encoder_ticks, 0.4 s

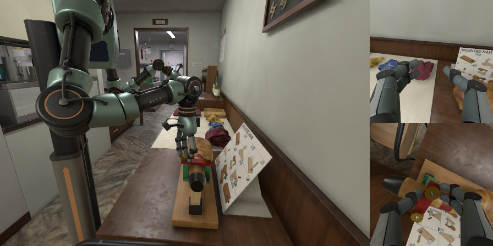R joints -15 35 122 35 -102 -78, 337 -341 269, 0 0 -100, -12 99 0, 33, tips 0 -26 145, 12 24 146, -12 24 146. L joints -3 12 132 17 -69 83, 547 220 458, 84 -19 -51, -26 -96 -6, 48, tips 0 33 145, 12 -32 147, -12 -32 147. Torso joints 933. Base. Camera 165 -854 556, 29 91 -30, 95 -30 1
1881,2452,3438,2448,890,1157,33,0,-26,145,12,24,146,-12,24,146,2018,2181,3546,2247,1264,2997,48,0,33,145,12,-32,147,-12,-32,147,933,0,0,2048

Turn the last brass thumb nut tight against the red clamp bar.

1884,2443,3439,2438,885,562,25,0,-22,145,12,19,146,-12,20,146,2018,2181,3546,2247,1264,2997,49,0,33,145,12,-32,146,-12,-32,147,933,0,0,2048
